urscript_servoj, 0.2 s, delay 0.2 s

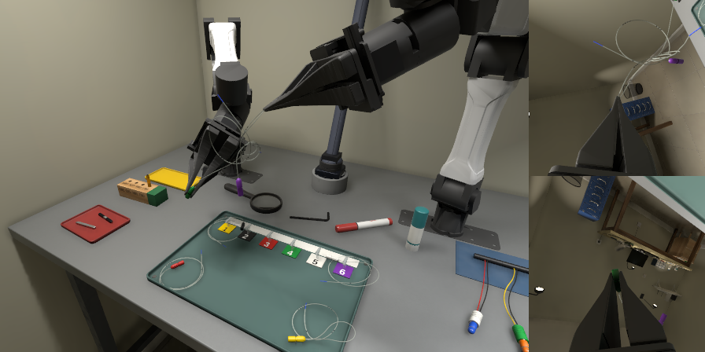R joints 39 -11 132 -7 113 -26, 424 -115 165, 91 22 -36, -40 74 -54, 7. L joints 21 -2 89 28 68 68, 434 47 332, 65 -65 -39, -12 42 -90, 0. Camera 751 217 422, -77 -44 -46, -49 87 -1
servoj([0.6793, -0.1987, 2.2955, -0.1212, 1.9784, -0.4494]) # right
rq_move(230) # right
servoj([0.3663, -0.0414, 1.5585, 0.4918, 1.1848, 1.1860]) # left
rq_move(255) # left

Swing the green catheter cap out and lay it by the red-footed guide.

servoj([0.5966, -0.2820, 2.3260, -0.0590, 1.9168, -0.5619]) # right
rq_move(242) # right
servoj([0.3566, -0.0501, 1.5696, 0.4917, 1.1765, 1.1795]) # left
